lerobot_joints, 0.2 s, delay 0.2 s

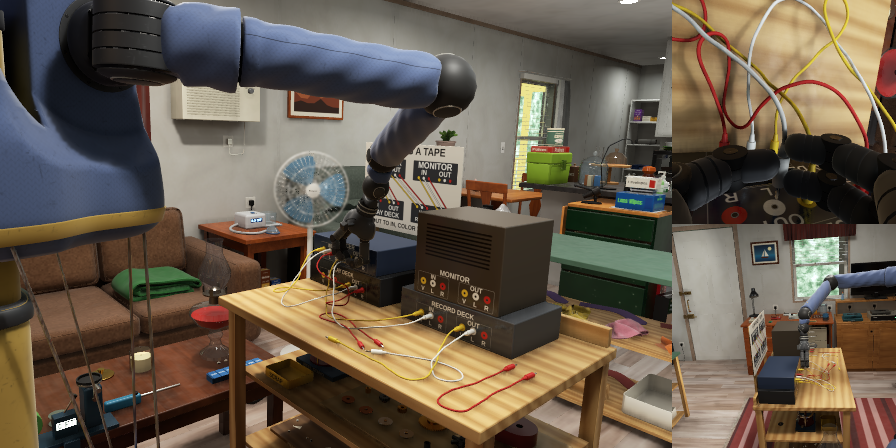R joints 87 37 -110 91 -47 8 64, 828 -103 926, 5 42 -91, 14 90 42, 2, tips 0 -15 159, 15 10 160, -15 10 161. Torso joints 844. Base. Camera -413 -1041 1319, 77 61 -18, 62 -78 3
{"j1.pos": 86.8, "j2.pos": 37.0, "j3.pos": -109.7, "j4.pos": 91.4, "j5.pos": -46.6, "j6.pos": 8.4, "j7.pos": 63.8, "grip.pos": 2, "thumb_x.pos": 0.0, "thumb_y.pos": -14.9, "thumb_z.pos": 158.9, "index_x.pos": 15.2, "index_y.pos": 9.6, "index_z.pos": 159.9, "middle_x.pos": -15.2, "middle_y.pos": 10.4, "middle_z.pos": 160.7, "t1.pos": 843.6, "forward.pos": 0.0, "left.pos": 0.0, "turn_left.pos": 0.0}

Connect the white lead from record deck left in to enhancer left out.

{"j1.pos": 86.5, "j2.pos": 37.3, "j3.pos": -109.5, "j4.pos": 91.6, "j5.pos": -46.0, "j6.pos": 7.8, "j7.pos": 64.2, "grip.pos": 0, "thumb_x.pos": 0.0, "thumb_y.pos": -6.1, "thumb_z.pos": 153.8, "index_x.pos": 15.2, "index_y.pos": 3.8, "index_z.pos": 156.7, "middle_x.pos": -15.2, "middle_y.pos": 2.4, "middle_z.pos": 156.6, "t1.pos": 843.7, "forward.pos": 0.0, "left.pos": 0.0, "turn_left.pos": 0.0}
